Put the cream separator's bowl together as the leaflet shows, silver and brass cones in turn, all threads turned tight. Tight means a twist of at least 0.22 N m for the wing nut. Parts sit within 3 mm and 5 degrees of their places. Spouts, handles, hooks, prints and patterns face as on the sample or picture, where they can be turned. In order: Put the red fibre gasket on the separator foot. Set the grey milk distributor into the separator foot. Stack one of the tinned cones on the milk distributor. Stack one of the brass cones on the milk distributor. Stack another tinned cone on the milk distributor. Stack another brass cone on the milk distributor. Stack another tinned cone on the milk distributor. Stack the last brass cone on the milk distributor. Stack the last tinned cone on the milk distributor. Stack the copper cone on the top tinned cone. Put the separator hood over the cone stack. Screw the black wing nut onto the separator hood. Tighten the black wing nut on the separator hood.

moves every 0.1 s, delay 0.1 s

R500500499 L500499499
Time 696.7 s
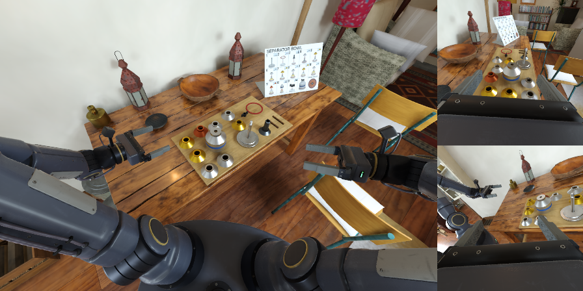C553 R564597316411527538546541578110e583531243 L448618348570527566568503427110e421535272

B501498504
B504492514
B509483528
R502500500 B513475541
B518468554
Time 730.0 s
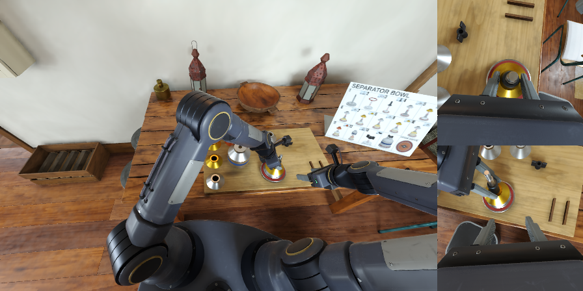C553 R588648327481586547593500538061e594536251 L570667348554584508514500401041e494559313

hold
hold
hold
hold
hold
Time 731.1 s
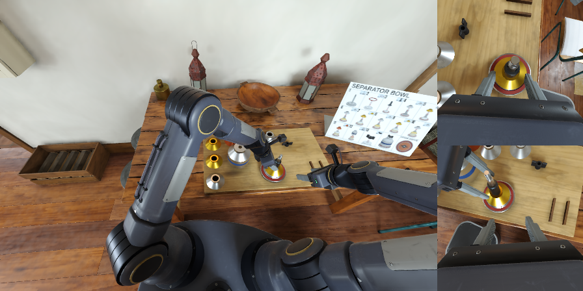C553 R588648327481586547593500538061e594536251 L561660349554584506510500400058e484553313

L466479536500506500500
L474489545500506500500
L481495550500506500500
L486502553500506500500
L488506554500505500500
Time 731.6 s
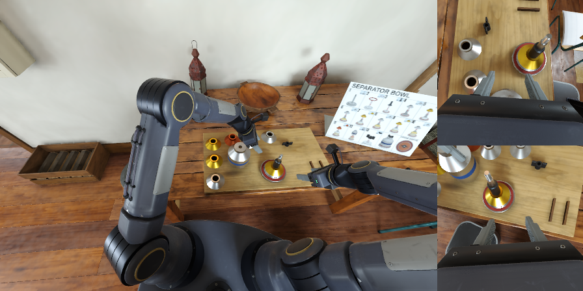C553 R588648327481586547593500538061e594536251 L548652367555584500500500400061e475555320

L490511551500505500500
L490516548500505500500
L493521534500504500500
L496520518501503500500
L498513506
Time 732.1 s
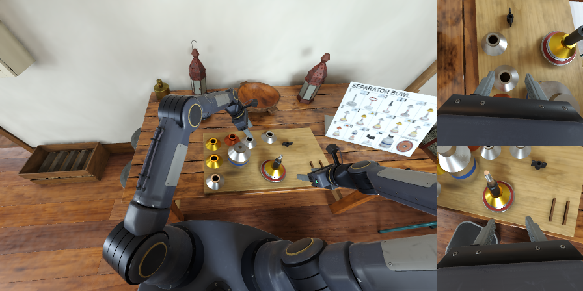C553 R588648326481586547593500538061e594536250 L542660391554584494491499400061e477576332

hold
L499499500
hold
L500500500
L502507499
L504516498
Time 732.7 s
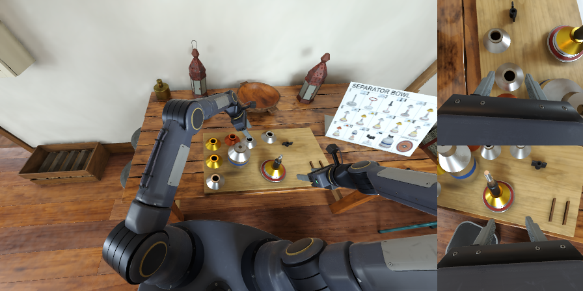C553 R588648327481586547593500538061e594536251 L542663393554584494489500401061e477579334

L505523498
L505525498
L505521498
L503514498
L501506499
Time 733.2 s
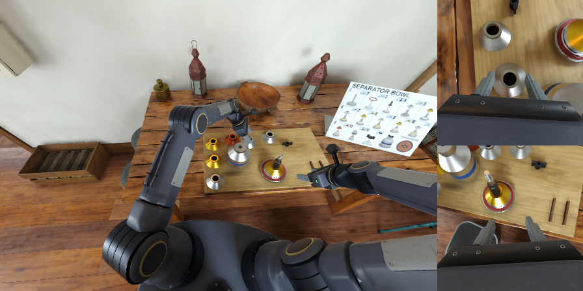C553 R588648327481586547593500538061e594536250 L545674393554584494489500401061e480587336

L500502499
hold
L499499499500500500466
hold
hold
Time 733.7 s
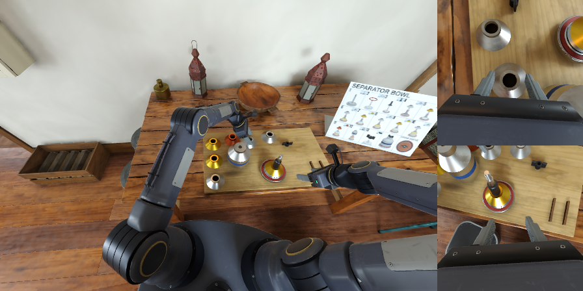C553 R588648327481586547593500538061e594536251 L545676393554584494489500401061e480588336

hold
hold
hold
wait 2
L501486496
L504472491
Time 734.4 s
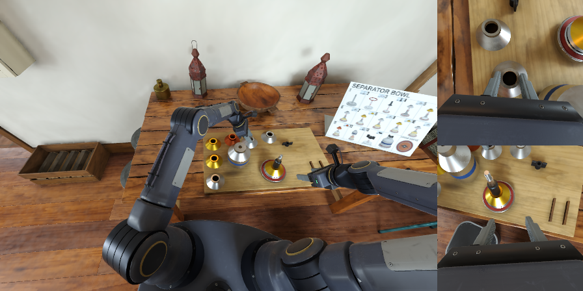C553 R588648327481586547593500538061e594536251 L545676393554584494489500401038e480588336

L509459482
L512456474
L515454469
L516455467
L517456464
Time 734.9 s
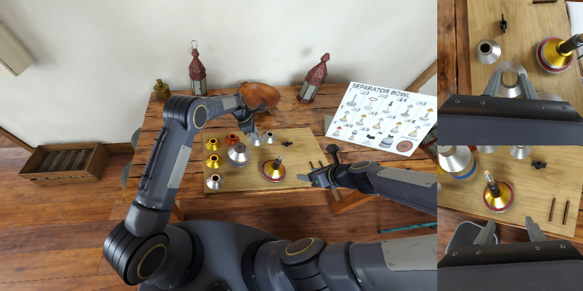C553 R588648327481586547593500538061e594536251 L551657383554584495490500401038e481571329

L518459463
L520462460
L521468458
L523478454
L522489454
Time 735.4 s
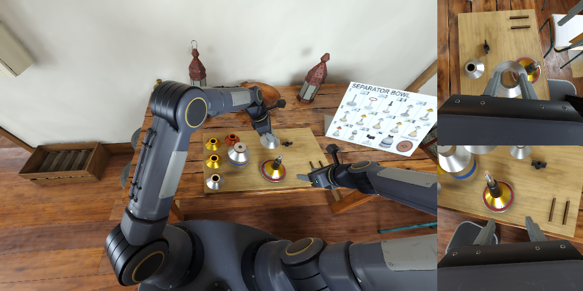C553 R588648327481586547593500538061e594536251 L561637364554584495490500401038e482553314

L519498461
L513504473
L506505486
hold
hold
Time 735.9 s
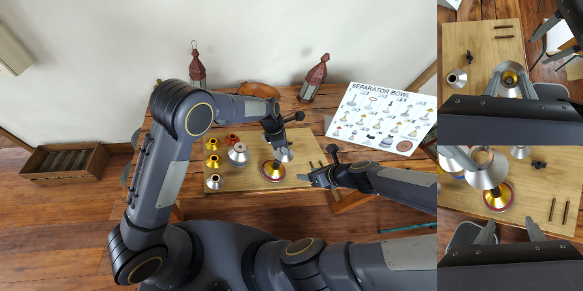C553 R588648327481586547593500538061e593536251 L570636348554584494489500401038e486548307

hold
L497512499501500501500
L496527499
L496542499501499501500
L498548500
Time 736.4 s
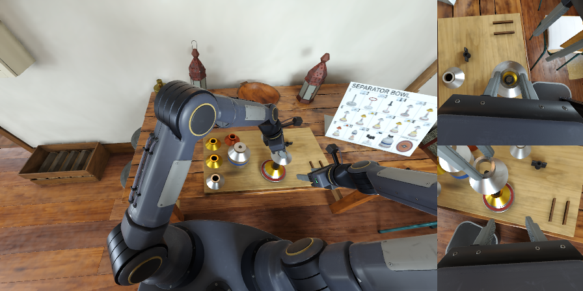C553 R588648327481586547593500538061e593536251 L569644348553585495490501401038e487550308

L499548499
L499543499
L499531499
L499519499500500500520
L499509500
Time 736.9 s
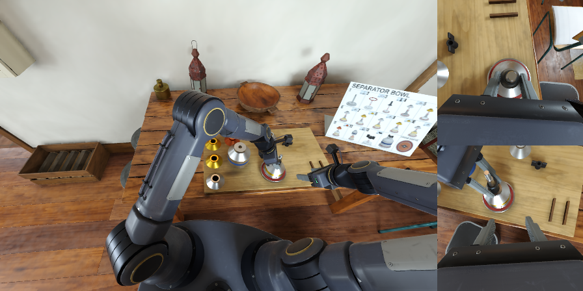C553 R588648327481586547593500538061e593536251 L569665347553585496490501400038e491561316

hold
L499499499
hold
hold
hold
L489491501500498500500
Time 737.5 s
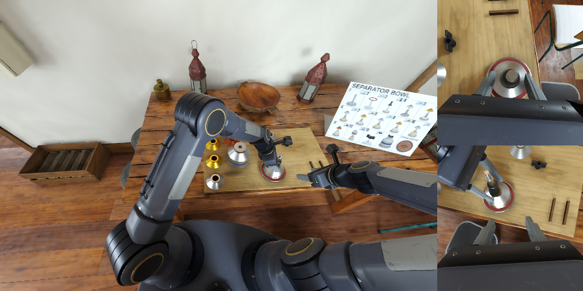C553 R588648327481586547593500538061e593536251 L569667347552585496490501400058e492562317

L479482503500494500500
L467473505500490500500
L459471505500489500503
L453472507500488500500
L450475509500487501500
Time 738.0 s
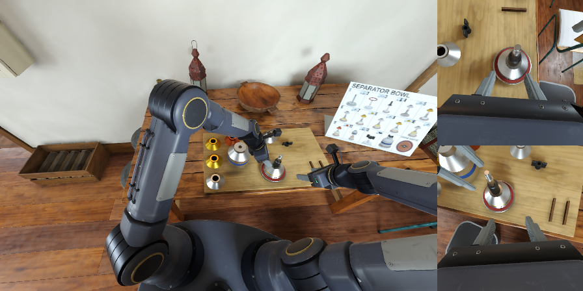C553 R588648327480586547592500538061e593536251 L555656350553585503504501400058e483552313

L449479509499487501500
L447482509499487500500
L446486510500487500500
L446489510500488501500
L446493510500488501500
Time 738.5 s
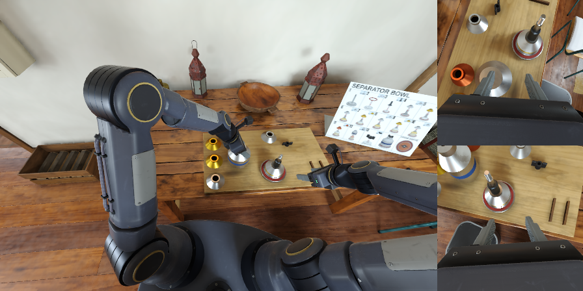C553 R588648327480586547593500538061e594536251 L528646355550585515527501404061e465541305

L444497511499487500500
L446505510499487500500
L449515510500487501500
L458528508500487501500
L470537506500488500500
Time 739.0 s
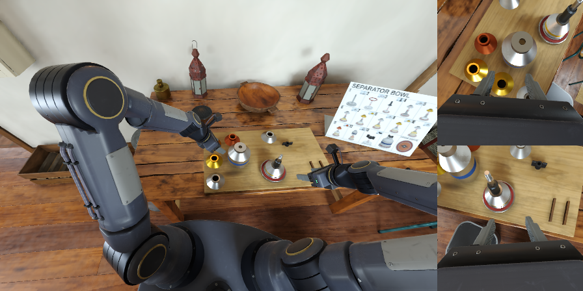C553 R588648327481586547593500538061e594536251 L501649360545586525549500413061e451538301

L483536503500491500500
L492527501500493500500
L498514499
hold
L500500499
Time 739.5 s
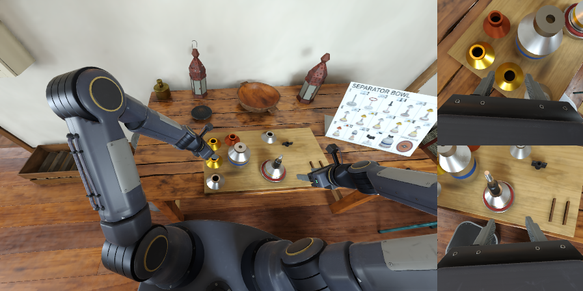C553 R588648327481586547593500538061e594536251 L495663361542586530559500420061e443546312

hold
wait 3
L500500500
hold
hold
hold
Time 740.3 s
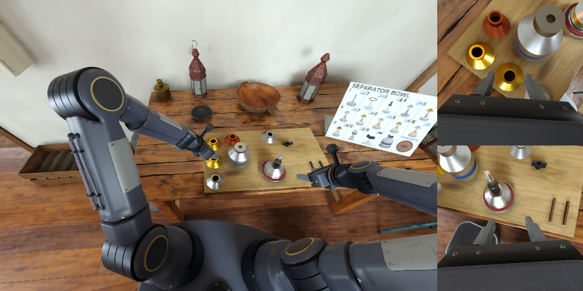C553 R588648327481586547593500538061e594536251 L495663361542586530559500420061e443547312

L501507500
L503516501
L505524502
L505526503
L504521502
L502514501
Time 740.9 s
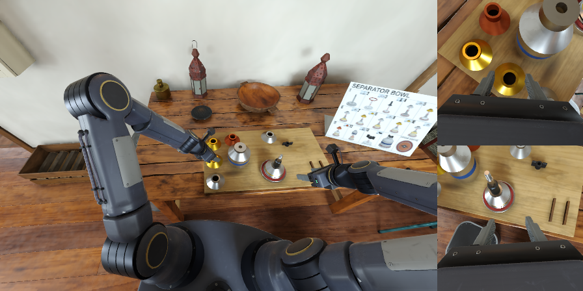C553 R588648327481586547593500538061e594536251 L497672362542586530559500420061e440555320

L501507500
hold
hold
L499499499500500501466
hold
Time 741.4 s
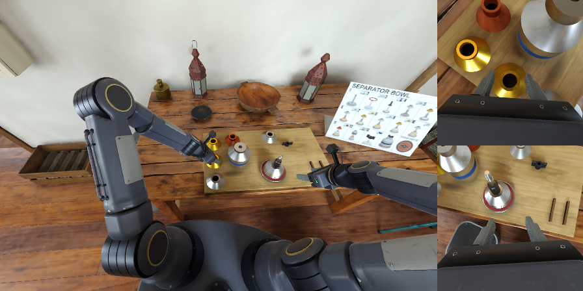C553 R588648327481586547593500538061e594536251 L498676363542586530559500420061e439559323

hold
hold
hold
hold
L500500499
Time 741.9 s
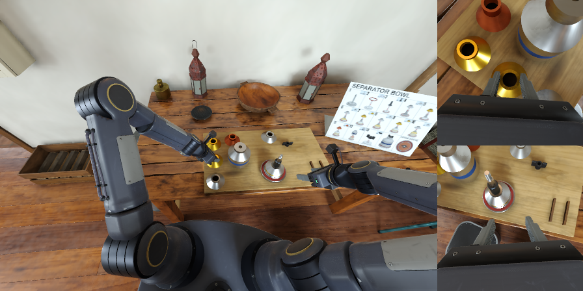C553 R588648327481586547593500538061e594536251 L498676363541586530559500420038e440558323

hold
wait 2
L500487499500501499500
L501474499500503499500
L503460498500506500500
L507452497500507500500e525463464
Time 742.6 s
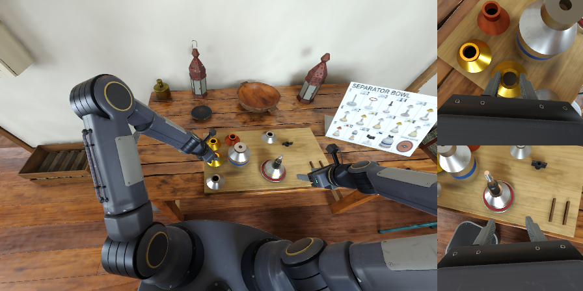C553 R588648327481586547593500538061e594536251 L498671363542586530558500418038e442554320

L514448496500507500500e523466462
L520450494500507500500
L528455493500508500500
L534459492500508500500
L541468490500508500500
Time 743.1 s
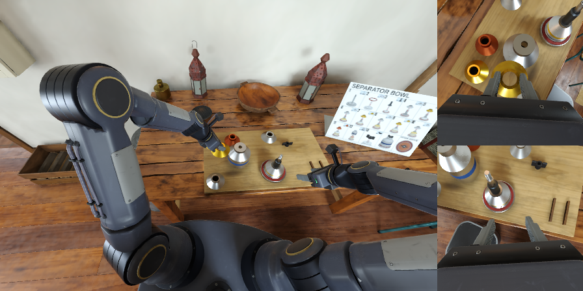C553 R588648327481586547593500538061e594536251 L508645361546586523545500411038e456537299

L546474489500508500500
L550482489500508500500
L551488489500508500500
L553494488501508500500
L552498487501507499500
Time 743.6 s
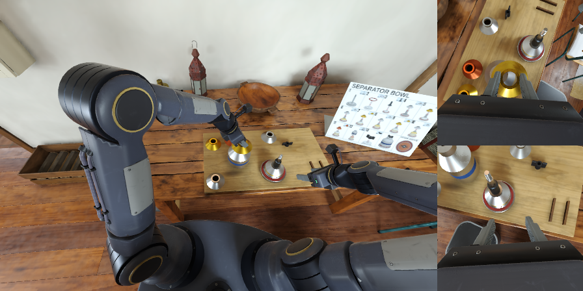C553 R588648327481586547593500538061e594536251 L531635356548586517533500406038e467536296

L553500487500507499500
L553502488500508499500
L551503488500508500500
L549504488500507500500
L538502490500506499500
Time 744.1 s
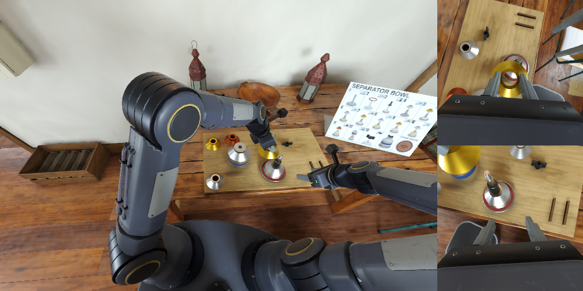C553 R588648327481586547593500538061e594536251 L558636351550586510520500402038e484541297

L526501494501504499500
L512500497
L504499498
hold
hold
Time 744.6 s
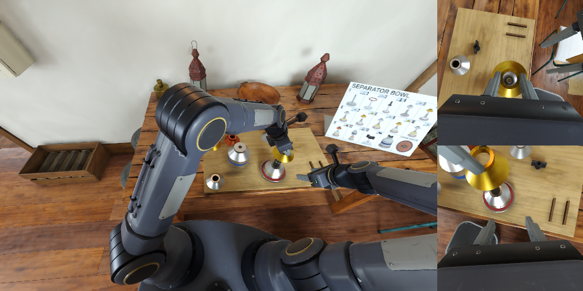C553 R588648327481586547593500538061e594536251 L570637348550586508514500401038e492545298

hold
hold
L498499499
hold
L498499499
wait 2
L497512499500500501500
L496526499
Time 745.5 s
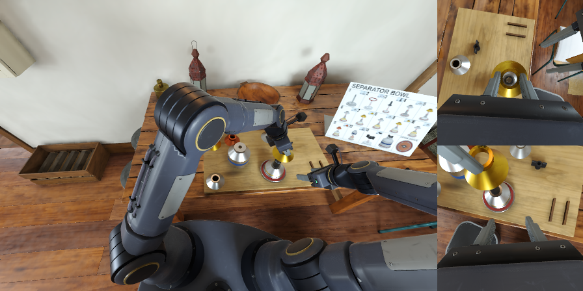C553 R588648327481586547593500538061e594536251 L570637348550586508514500401038e491545298

L497539499500500501500
L498544499
L499545499
L499539499501500500500
L498529499
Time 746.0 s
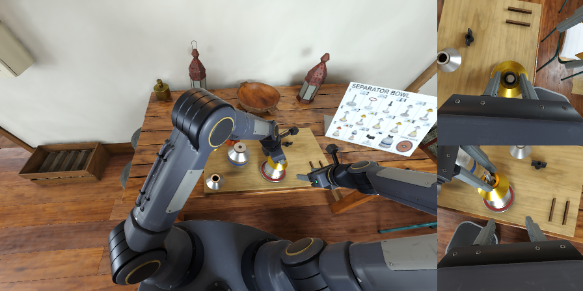C553 R588648327481586547593500538061e594536251 L569656348549587508514501401038e496553305

L499518499500500500520
L499507499
hold
hold
hold
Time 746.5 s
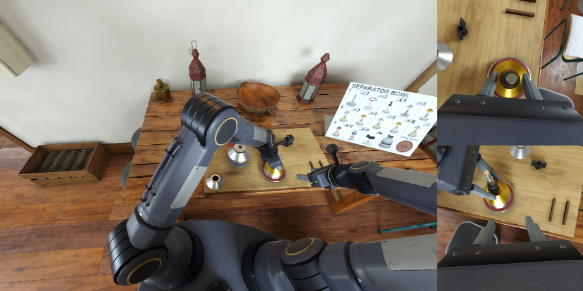C553 R588648327481586547593500538061e594536251 L569665348549587508514501401056e497558309

hold
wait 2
R497501509 L490491499500498500500
R495504521500499500500 L479483499500496500500
R493506532 L466476501501494499500
R492507538 L457476503500492499503
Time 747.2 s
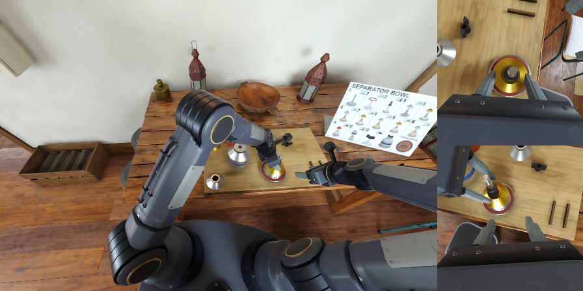C553 R587649331480586547592500539061e596537254 L565661348549587509517501401058e494554308

R490507544501499500500 L450477507500491499500
R490508546e507515540 L448482511500491500500
R491508545500499500500e503515539 L449488514500491500500
R491508545 L448492517500491500500
R491507545500499499500 L448496519500491499500
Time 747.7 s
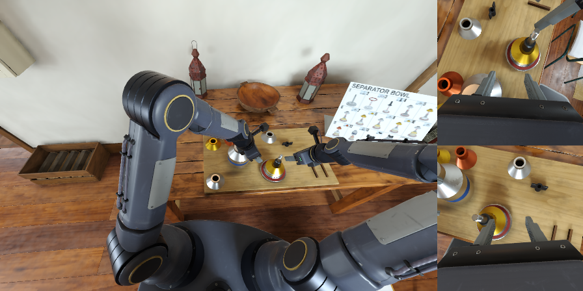C553 R583654353479586547592501540061e600544274 L541651352548586517532501405058e476543304

R491508544 L449499521500491499500
R490508545501499500500 L449502522500491500500
R491508546501499500500 L449505523500491500500e469503509
R491508544 L451506524500491500500e469506511
R491508544 L452507526500491499500e473507511
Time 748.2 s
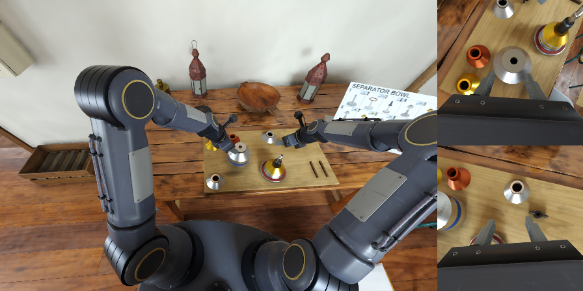C553 R578658377478586546591500542061e596553294 L515651363545586525547501412061e459541306

R491507543501499500500 L454509529500491499500e478509512
R493507539 L458511531500491500500e482513515
R494505531500499500500 L468515535501491500500e490518521
R495504523 L478519539501492500500
R497501512 L495518531500493500500
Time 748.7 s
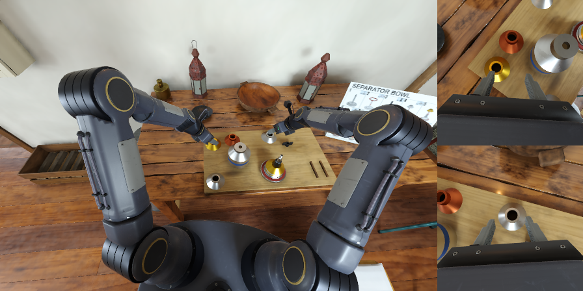C553 R574663399478586546590500543061e590566310 L492658381541585533562500421061e448549316

L506512520500495500500
L508505509
L503501503
hold
hold
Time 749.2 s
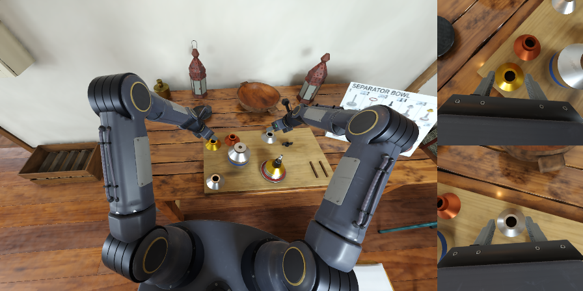C553 R573663401478586546590500543061e589566310 L493663388539585535566500425061e452553320

hold
hold
hold
L501499498
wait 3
R499507501
R498516503
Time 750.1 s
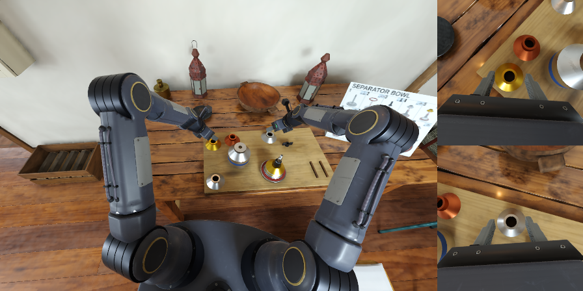C553 R574663401478586546590500543061e589566310 L493663388539585535566500425061e452553320

R498524504
R498525504
R497522503
R498514502
R499507501
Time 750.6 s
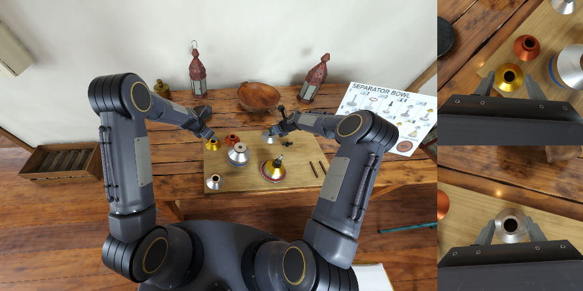C553 R572675403477586546590500543061e589574315 L493663388539585535566500425061e452553320

hold
hold
R499498499500500500467
hold
hold
hold
